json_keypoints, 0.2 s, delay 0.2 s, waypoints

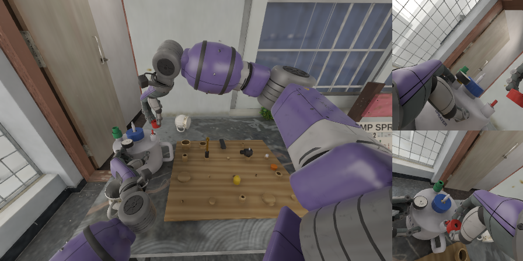R 582 -290 229, -1 -5 -100, 100 3 -1, 23, tips 15 27 124, 24 65 126, 6 66 125, -10 43 56. L 593 -201 133, 60 -79 -13, -79 -58 -20, 41, tips 14 -8 124, 15 -85 125, 6 -44 74, -10 -40 66. Base. Head -48 31. Camera 182 -67 443, 58 -64 -51, -74 -67 0
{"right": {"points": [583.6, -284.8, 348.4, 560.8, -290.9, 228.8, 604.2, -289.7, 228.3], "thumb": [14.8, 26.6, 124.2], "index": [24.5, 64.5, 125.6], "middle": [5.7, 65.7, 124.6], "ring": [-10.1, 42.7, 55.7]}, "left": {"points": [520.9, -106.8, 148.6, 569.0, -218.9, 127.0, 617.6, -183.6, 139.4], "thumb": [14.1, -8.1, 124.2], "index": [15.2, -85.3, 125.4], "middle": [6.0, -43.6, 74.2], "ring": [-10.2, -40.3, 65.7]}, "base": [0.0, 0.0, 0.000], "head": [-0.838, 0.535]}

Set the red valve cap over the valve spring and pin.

{"right": {"points": [599.3, -283.2, 346.6, 584.4, -284.6, 226.6, 613.5, -284.4, 226.6], "thumb": [16.7, 41.8, 120.2], "index": [23.0, 56.8, 123.4], "middle": [5.6, 58.9, 121.9], "ring": [-10.1, 42.3, 56.0]}, "left": {"points": [520.4, -107.7, 148.8, 570.2, -218.7, 126.8, 617.4, -183.7, 138.5], "thumb": [13.6, -8.8, 124.3], "index": [15.0, -84.7, 125.4], "middle": [6.0, -43.6, 74.3], "ring": [-10.2, -40.2, 65.8]}, "base": [0.0, 0.3, 0.001], "head": [-0.836, 0.535]}
